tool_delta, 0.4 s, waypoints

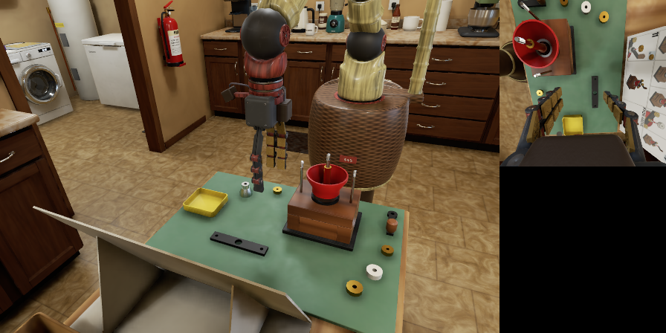R 20 363 585, 0 100 0, -42 -1 -91, 88. Camera 1399, -3 51 86, 100 5 0

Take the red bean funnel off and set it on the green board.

R598416453501501500520
